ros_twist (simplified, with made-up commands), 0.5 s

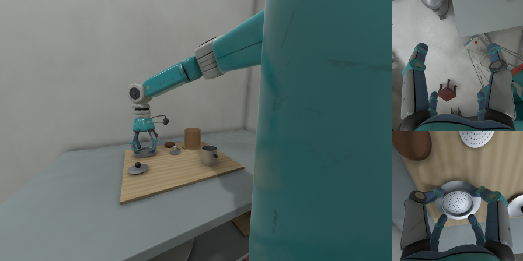R 559 -421 36, 0 1 -100, 0 100 1, 68, tips 0 -41 123, 40 0 123, 0 40 123, -40 0 123. L 410 86 306, 0 0 -100, 0 -100 0, 126, tips 0 73 123, 73 0 123, 0 -73 123, -73 0 123. Head -60 14. Camera 124 -81 232, 49 -84 -23, -87 -50 0

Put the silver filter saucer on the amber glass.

right_twist: {linear: {x: 0.000, y: 0.000, z: -0.002}, angular: {x: 0.00, y: 0.00, z: 0.00}}
right_gripper: {position: 0.068}
right_thumb: {thumb_x: 0.000, thumb_y: 0.009, thumb_z: 0.000}
right_index: {index_x: -0.009, index_y: 0.000, index_z: 0.000}
right_middle: {middle_x: 0.000, middle_y: -0.009, middle_z: 0.000}
right_ring: {ring_x: 0.009, ring_y: 0.000, ring_z: 0.000}
left_twist: {linear: {x: 0.000, y: 0.000, z: 0.000}, angular: {x: 0.00, y: 0.00, z: 0.00}}
left_gripper: {position: 0.126}
left_thumb: {thumb_x: 0.000, thumb_y: 0.000, thumb_z: 0.000}
left_index: {index_x: 0.000, index_y: 0.000, index_z: 0.000}
left_middle: {middle_x: 0.000, middle_y: 0.000, middle_z: 0.000}
left_ring: {ring_x: 0.000, ring_y: 0.000, ring_z: 0.000}
head: {pan: 0.00, tilt: 0.00}
